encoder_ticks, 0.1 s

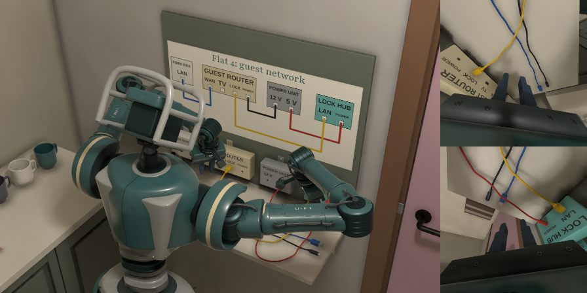R joints 110 69 -111 125 -103 89 -77, 405 -330 129, 21 -24 -95, 74 67 -1, 27. L joints 108 21 -106 114 -90 88 -42, 403 83 128, 20 23 -95, -75 67 1, 22. Torso joints 447. Base. Camera -884 -794 1284, 70 44 -56, 52 -85 -2
3297,2834,791,3472,873,3062,1176,27,3271,2292,839,3340,1019,3054,1573,22,447,0,0,2048

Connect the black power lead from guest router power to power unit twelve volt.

3313,2845,775,3496,883,3093,1284,27,3284,2390,821,3405,1024,3070,1644,22,447,0,0,2048
